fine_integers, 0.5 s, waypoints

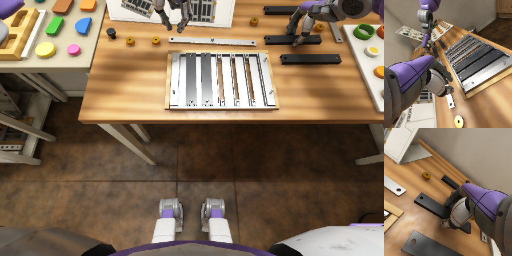R 609 -329 18, 0 0 -100, 100 2 0, 38, tips 15 20 124, 24 73 125, 6 73 125, -10 40 66. L 559 47 97, 0 0 -100, 3 100 0, 12, tips 15 -34 124, 24 -60 125, 6 -60 125, -10 -40 66. Base. Head 0 69. Camera 131 0 435, 36 0 -93, 0 -100 0
60908,-32923,1811,21982,22428,29,3801,1528,2003,12431,2390,7312,12524,649,7296,12548,-1007,4050,6574,55890,4684,9724,-513,-31406,74,1181,1510,-3357,12436,2392,-6038,12513,635,-6038,12520,-977,-4042,6596,0,0,0,-11,12003

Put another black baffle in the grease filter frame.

60884,-32910,1792,21973,22421,39,2653,1535,2641,12432,2391,6710,12525,648,6590,12549,-1010,4068,6566,55891,4700,9707,-510,-31403,75,1195,1502,-3402,12376,2393,-6032,12514,624,-5983,12442,-978,-3971,6558,-2,-2,0,-11,11999
